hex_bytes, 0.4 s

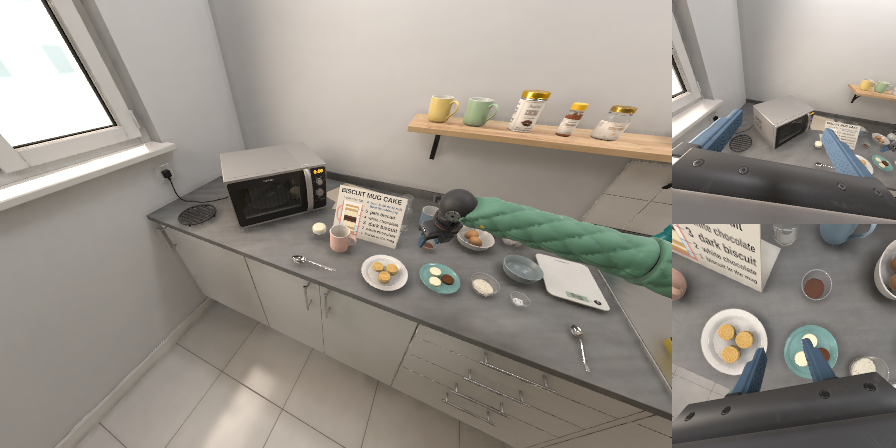R 318 522 564, -1 94 34, 97 -7 22, 50. L -571 4 356, 28 20 94, 95 12 -30, 110. Base. Head -1 38. Camera 1592, 0 62 78, 100 0 0

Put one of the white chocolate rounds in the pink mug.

6A0A5EAB487851993C8BA7FE803806800800800000800800800800800
